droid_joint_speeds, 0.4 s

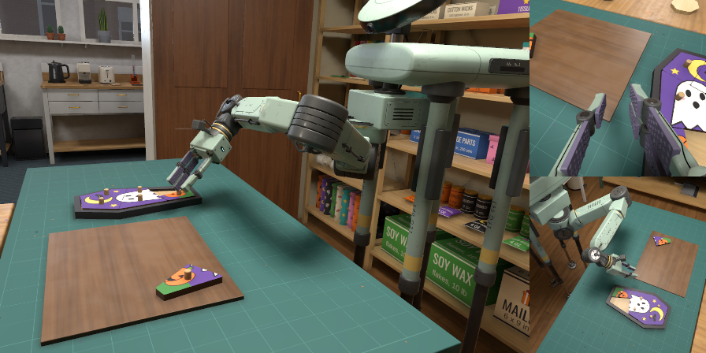R joints -56 111 78 134 113 106 -113, 691 22 91, 61 46 -64, 60 -80 1, 31. Torso joints 583. Base. Camera 710 969 393, -22 -93 -29, -98 22 5

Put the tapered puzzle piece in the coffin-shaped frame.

[-0.25, 0.00, 0.11, -0.23, -0.02, 0.17, -0.17, 0.74, 0.000, 0.000, 0.000, 0.000]
